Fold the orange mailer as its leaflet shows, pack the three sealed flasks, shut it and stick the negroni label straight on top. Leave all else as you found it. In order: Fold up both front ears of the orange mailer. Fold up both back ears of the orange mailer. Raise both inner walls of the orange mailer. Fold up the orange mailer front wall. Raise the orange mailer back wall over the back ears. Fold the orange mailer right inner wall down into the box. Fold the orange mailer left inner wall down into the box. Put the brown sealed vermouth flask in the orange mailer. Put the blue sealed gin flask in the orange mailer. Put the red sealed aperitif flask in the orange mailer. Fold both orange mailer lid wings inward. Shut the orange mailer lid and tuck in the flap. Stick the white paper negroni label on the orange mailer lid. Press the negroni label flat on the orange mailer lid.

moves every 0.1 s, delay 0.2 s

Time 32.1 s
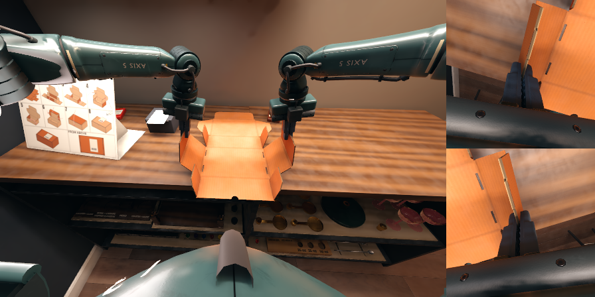C541 R548574347518598498598482496002e589505293 L469574351482598501598518495002e419511306 E503542

R483494502 L523495498
R495499501501500502500 L510499499500500498500
R515504500501500503500 L490504501500501496500e486500497
R528508499501501506500 L475508502499501494500
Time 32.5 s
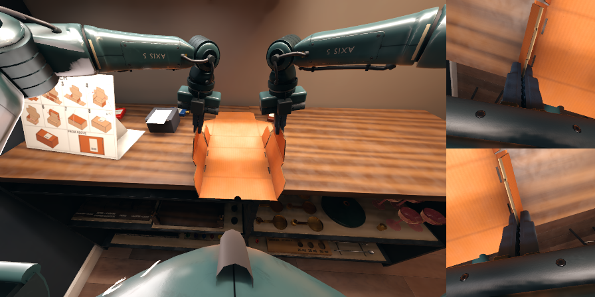C541 R542571348517598499598483496002e584503294 L478571351482598501598518496002e426510307 E503542

R529511498501501508500 L472511501499500492500
R525513498501500508500 L475512501499500492500
R519512499501500506500 L481512501499500494500
R512509500501500503522 L488509500499500497500
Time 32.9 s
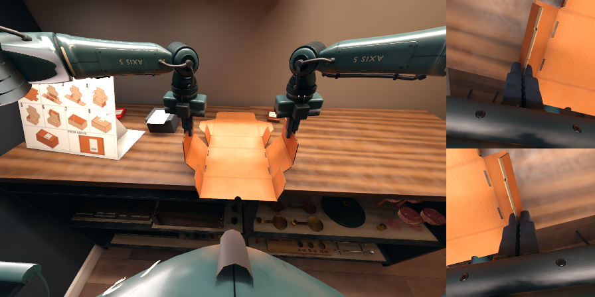C541 R554576347507600499600493495002e597507289 L467576351493600501600507495002e413513304 E503542

L494504500
R501501500500500500500 L498501500499500500500
L500500500
hold
